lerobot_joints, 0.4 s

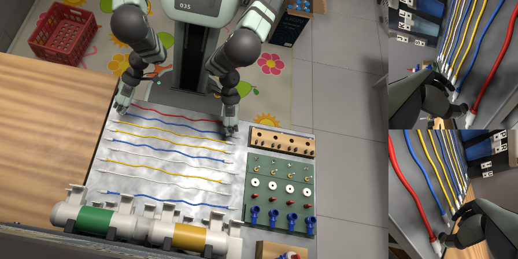R joints 105 -12 21 131 71 46 50, 405 -213 20, 8 -37 -92, 100 1 8, 14, tips 13 19 104, 14 55 92, 5 36 62, -8 34 56. L joints 105 -12 23 130 73 44 50, 405 205 20, 8 38 -92, -100 1 -8, 15, tips 13 -19 104, 15 -56 92, 5 -36 62, -8 -34 55. Torso joints 724. Base. Camera 852 45 956, -41 2 -91, -16 98 10
{"right_j1.pos": 105.5, "right_j2.pos": -11.8, "right_j3.pos": 21.4, "right_j4.pos": 130.7, "right_j5.pos": 71.2, "right_j6.pos": 45.8, "right_j7.pos": 49.7, "right_grip.pos": 18, "right_thumb_x.pos": 13.0, "right_thumb_y.pos": 18.9, "right_thumb_z.pos": 104.1, "right_index_x.pos": 14.5, "right_index_y.pos": 55.3, "right_index_z.pos": 91.7, "right_middle_x.pos": 5.1, "right_middle_y.pos": 36.4, "right_middle_z.pos": 62.3, "right_ring_x.pos": -8.3, "right_ring_y.pos": 33.8, "right_ring_z.pos": 55.7, "left_j1.pos": 105.0, "left_j2.pos": -12.1, "left_j3.pos": 23.4, "left_j4.pos": 129.9, "left_j5.pos": 73.4, "left_j6.pos": 43.9, "left_j7.pos": 50.0, "left_grip.pos": 18, "left_thumb_x.pos": 12.6, "left_thumb_y.pos": -18.6, "left_thumb_z.pos": 104.5, "left_index_x.pos": 14.8, "left_index_y.pos": -55.6, "left_index_z.pos": 91.7, "left_middle_x.pos": 5.2, "left_middle_y.pos": -36.3, "left_middle_z.pos": 62.2, "left_ring_x.pos": -8.0, "left_ring_y.pos": -33.9, "left_ring_z.pos": 55.4, "t1.pos": 723.8, "forward.pos": 0.0, "left.pos": 0.0, "turn_left.pos": 0.0}

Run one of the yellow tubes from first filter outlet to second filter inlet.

{"right_j1.pos": 110.5, "right_j2.pos": -6.4, "right_j3.pos": 23.0, "right_j4.pos": 124.4, "right_j5.pos": 61.4, "right_j6.pos": 42.3, "right_j7.pos": 32.0, "right_grip.pos": 18, "right_thumb_x.pos": 12.7, "right_thumb_y.pos": 19.3, "right_thumb_z.pos": 104.1, "right_index_x.pos": 13.7, "right_index_y.pos": 55.7, "right_index_z.pos": 91.7, "right_middle_x.pos": 5.1, "right_middle_y.pos": 36.4, "right_middle_z.pos": 62.4, "right_ring_x.pos": -8.3, "right_ring_y.pos": 33.8, "right_ring_z.pos": 55.8, "left_j1.pos": 110.1, "left_j2.pos": -4.8, "left_j3.pos": 23.9, "left_j4.pos": 122.9, "left_j5.pos": 62.0, "left_j6.pos": 41.9, "left_j7.pos": 29.6, "left_grip.pos": 18, "left_thumb_x.pos": 12.7, "left_thumb_y.pos": -18.6, "left_thumb_z.pos": 104.5, "left_index_x.pos": 14.2, "left_index_y.pos": -55.7, "left_index_z.pos": 91.7, "left_middle_x.pos": 5.2, "left_middle_y.pos": -36.3, "left_middle_z.pos": 62.4, "left_ring_x.pos": -8.8, "left_ring_y.pos": -33.9, "left_ring_z.pos": 54.9, "t1.pos": 723.7, "forward.pos": 0.1, "left.pos": 0.0, "turn_left.pos": 0.0}
